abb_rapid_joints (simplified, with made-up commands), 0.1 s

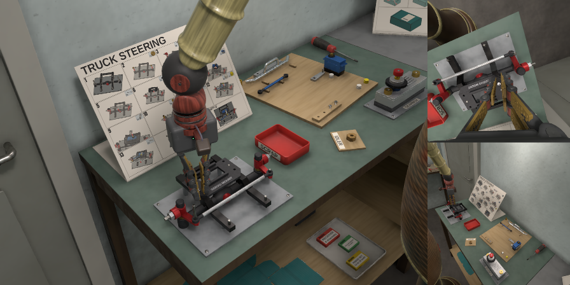R joints -47 33 37 79 1 31 60, 436 445 958, 0 0 -100, 23 97 0, 11. Torso joints 415. Base. Camera -200 773 1621, 68 -40 -61, -55 -83 -7
MoveAbsJ [-47.5,32.9,37.0,78.9,0.6,30.9,60.3], v10, fine, tool0;
g_MoveTo 11.5;
Set_torso [414.7];
Set_base [0.0,0.0,0.0];

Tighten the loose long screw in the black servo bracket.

MoveAbsJ [-47.4,32.8,37.0,79.0,0.3,31.1,39.7], v20, fine, tool0;
g_MoveTo 13.2;
Set_base [0.2,0.0,0.0];
